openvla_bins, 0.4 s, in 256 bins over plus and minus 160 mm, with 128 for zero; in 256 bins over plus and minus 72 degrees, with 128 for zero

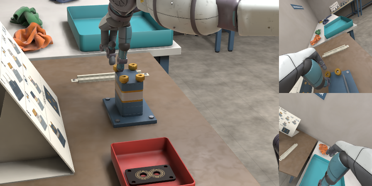R 56 -595 1699, -1 92 40, -99 4 -12, 119, tips 21 -14 152, 30 130 154, 6 130 155. L -66 -88 1300, -1 92 40, 49 35 -80, 18, tips 22 -31 154, 23 -85 155, 8 -54 93. Camera 585, 1 -92 -40

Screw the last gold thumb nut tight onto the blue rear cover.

128 128 128 128 128 128 255 128 128 128 128 128 128 128 128 128 132 112 106 128 108 119 38 128 128 128 128 128 128 128 128 128
